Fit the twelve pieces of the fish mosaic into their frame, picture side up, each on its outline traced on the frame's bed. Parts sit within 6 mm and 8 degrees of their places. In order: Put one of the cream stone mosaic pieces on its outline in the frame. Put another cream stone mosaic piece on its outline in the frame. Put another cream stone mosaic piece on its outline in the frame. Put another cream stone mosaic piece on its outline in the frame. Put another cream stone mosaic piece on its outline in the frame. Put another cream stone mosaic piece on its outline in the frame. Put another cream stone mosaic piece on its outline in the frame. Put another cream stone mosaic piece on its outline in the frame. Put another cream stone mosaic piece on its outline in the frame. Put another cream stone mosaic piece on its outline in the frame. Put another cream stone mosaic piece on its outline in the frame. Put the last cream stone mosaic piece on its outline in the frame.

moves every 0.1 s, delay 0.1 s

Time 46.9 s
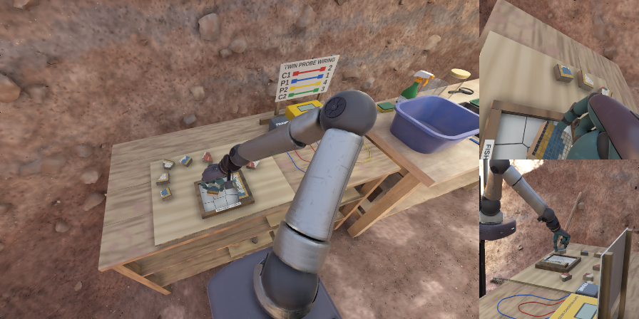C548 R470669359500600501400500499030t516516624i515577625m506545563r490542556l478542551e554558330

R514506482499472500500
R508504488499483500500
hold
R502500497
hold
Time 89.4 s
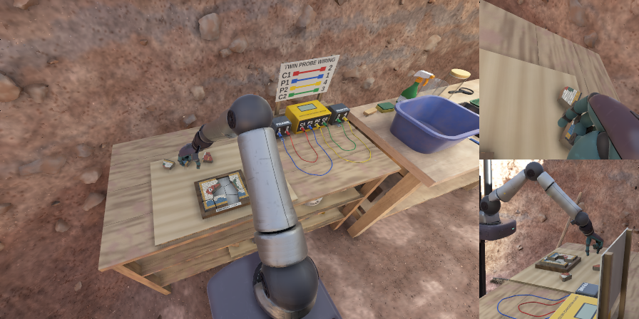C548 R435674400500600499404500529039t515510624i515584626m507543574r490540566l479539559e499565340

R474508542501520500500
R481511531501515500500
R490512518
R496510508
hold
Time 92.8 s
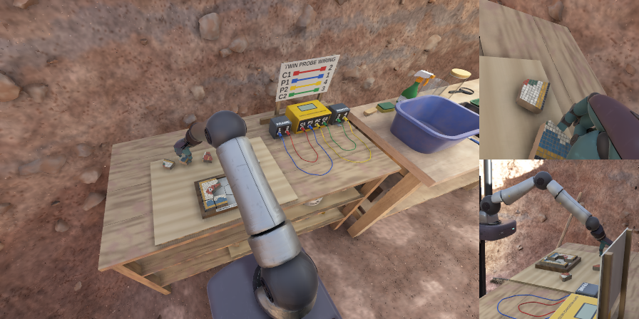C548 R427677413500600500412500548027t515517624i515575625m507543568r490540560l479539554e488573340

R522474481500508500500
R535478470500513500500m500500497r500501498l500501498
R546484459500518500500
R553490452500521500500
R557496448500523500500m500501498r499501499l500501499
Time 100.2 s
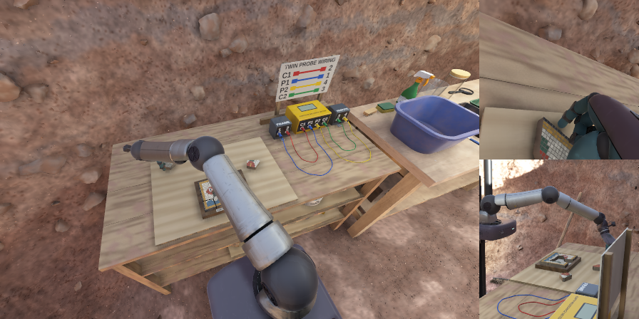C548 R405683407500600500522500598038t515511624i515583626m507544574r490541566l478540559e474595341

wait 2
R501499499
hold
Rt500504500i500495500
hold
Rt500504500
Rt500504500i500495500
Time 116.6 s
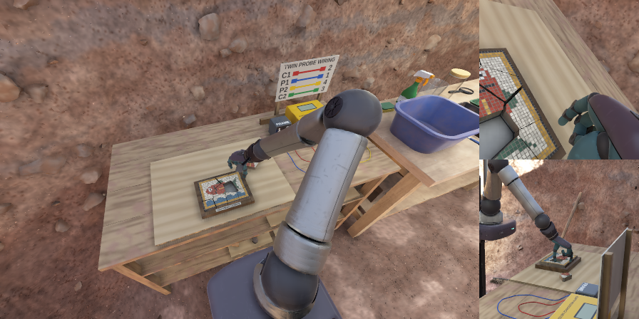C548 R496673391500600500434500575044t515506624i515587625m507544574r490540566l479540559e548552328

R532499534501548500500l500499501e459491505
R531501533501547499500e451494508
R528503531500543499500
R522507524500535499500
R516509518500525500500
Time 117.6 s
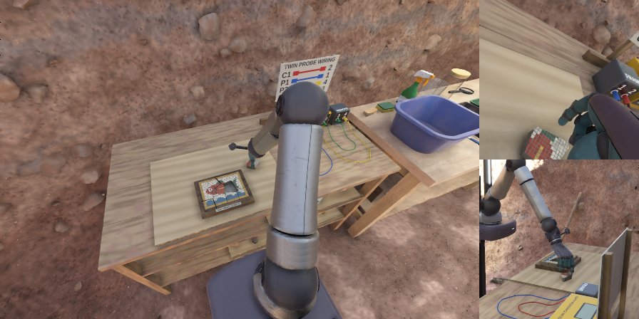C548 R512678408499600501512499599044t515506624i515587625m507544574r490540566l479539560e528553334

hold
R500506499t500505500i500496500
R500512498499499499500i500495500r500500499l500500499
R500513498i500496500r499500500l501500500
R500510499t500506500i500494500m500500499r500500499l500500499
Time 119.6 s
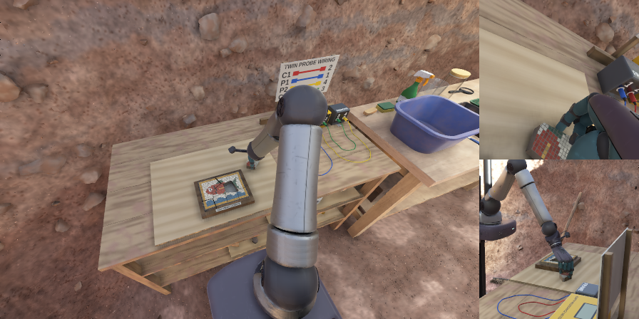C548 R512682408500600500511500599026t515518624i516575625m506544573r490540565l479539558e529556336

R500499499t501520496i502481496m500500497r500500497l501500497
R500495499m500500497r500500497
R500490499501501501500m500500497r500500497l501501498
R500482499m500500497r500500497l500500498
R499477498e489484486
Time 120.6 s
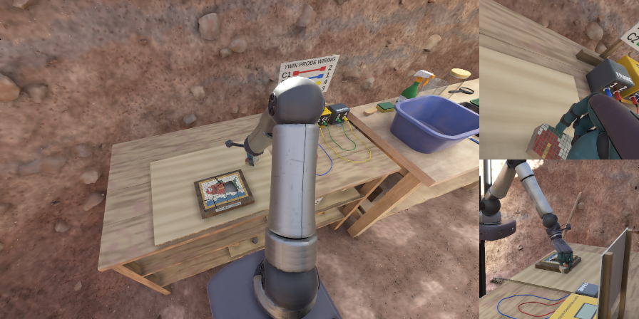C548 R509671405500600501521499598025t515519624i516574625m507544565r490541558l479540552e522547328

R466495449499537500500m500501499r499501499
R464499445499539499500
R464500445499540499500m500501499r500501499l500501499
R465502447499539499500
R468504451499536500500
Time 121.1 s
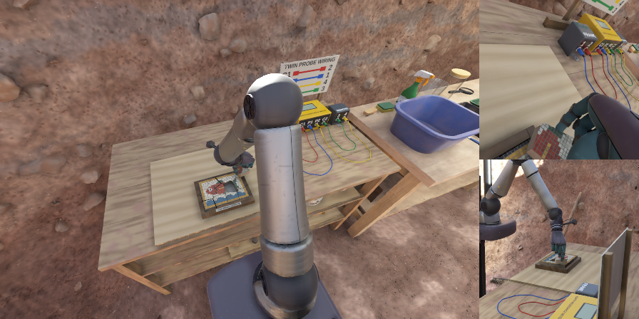C548 R495669383500600501570500572026t515518624i516574625m507545563r490542556l478541551e507544322

R474505461500529500500
R481505471500522500500
R490504483500513500500
hold
R500500497499502500500
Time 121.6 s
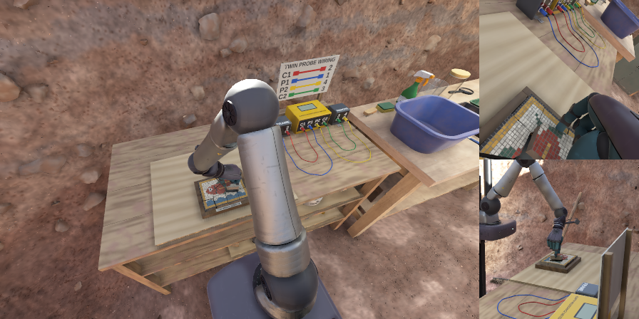C548 R486671370500600501590500544026t515518624i516574625m507545563r490542556l478542551e501547323

hold
hold
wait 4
R502499500
hold
hold
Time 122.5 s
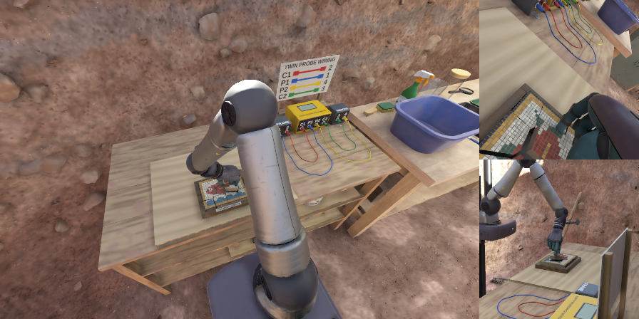C548 R485671370500600500590500543026t515518624i516574625m507545563r490542556l478542551e501547324

R501501500
R500503500
R500506500
R500507500
R501507500
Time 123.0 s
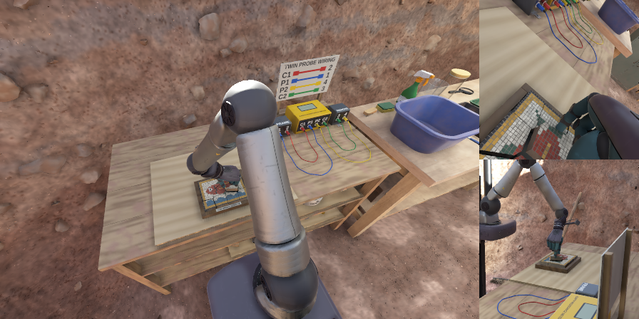C548 R485672370500600500590500543026t515518624i516574625m507545563r490542556l478542551e500548325

R501506500t503520496r500501500
R501506500
R501506499
R501505499
R501503499
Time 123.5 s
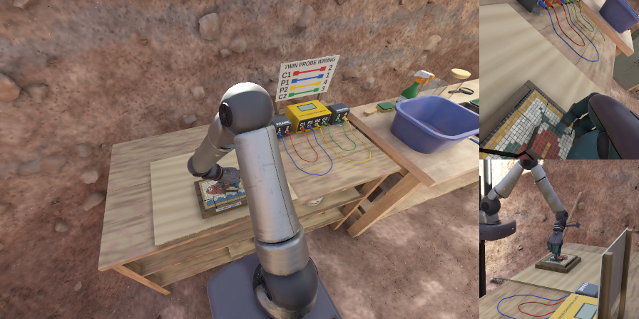C548 R485675370500600500590500543026t516519624i516574625m507545563r490543556l478542551e499550326

hold
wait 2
R502500500500501500500t501515497i501485497
R502499500t500505499i500495499
R501496500t500499500i500501500
R501492499t500497500i500503500
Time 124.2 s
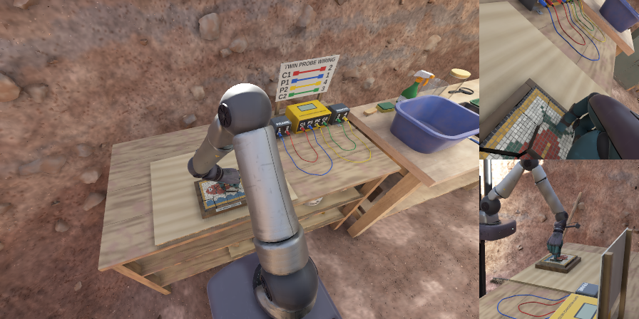C548 R486676370500600500591500542027t516518624i515575625m507545563r490543556l478542551e499550327

R501486499t500495500i500505500
R502482498500499501500t500488500i500512500m500499505r500498503l500499504
R503478495500493501500t499491500i500510500m500499506r500497504l500499503
R505474491500485500500m500500506r500498507l501498506
R508469483500471500500m500500506l500500503
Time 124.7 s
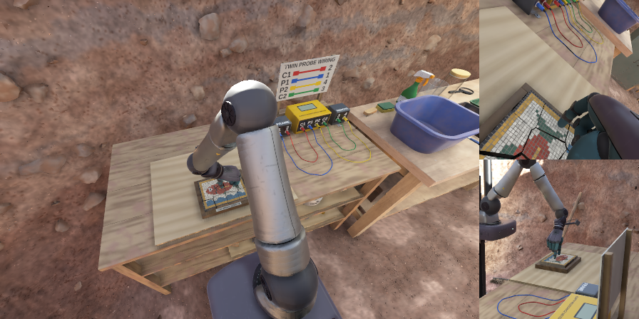C548 R486671370499600500590500544042t516508624i515585626m507544566r490541559l478541553e501547324

R512465476500460500500m500500505r500500504l500500503
R514465471500452500500m500499504r500500502l500500502
R515468470501451500500r500500502
R512475474501458500500m500500501r500500502
R509483480500468500500l501500501
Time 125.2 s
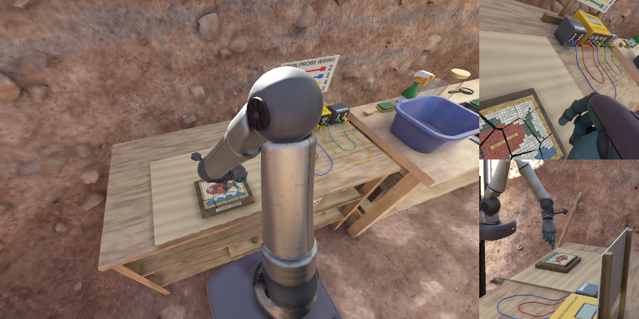C548 R490657360500600500550500587044t515506624i515587625m507543573r490540565l478540558e515530298

R505490488500481500500
hold
Rl500499501
hold
hold
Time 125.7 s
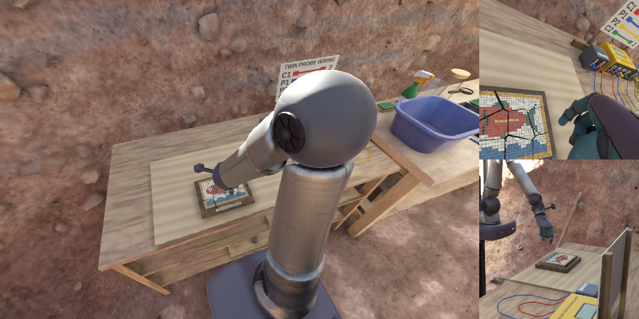C548 R492653356500600500529500596044t515506624i515587625m507544574r490540566l479539559e518528291

hold
hold
hold
hold
hold
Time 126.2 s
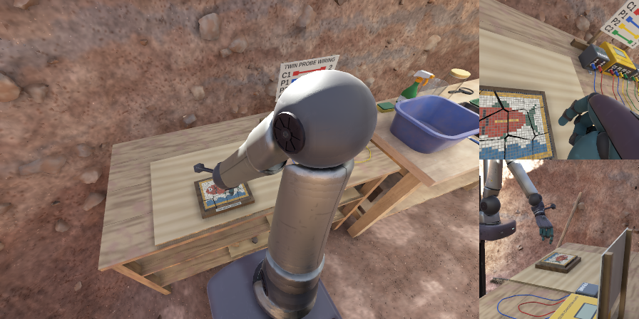C548 R492653357500600500529500596044t515506624i515587625m507544574r490540566l479539560e518528291

hold
hold
hold
hold
hold
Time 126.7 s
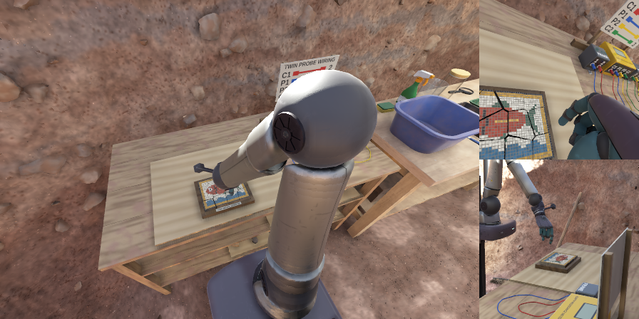C548 R492653357500600500529500596044t515506624i515587625m507544574r490540566l479539560e518528291

done
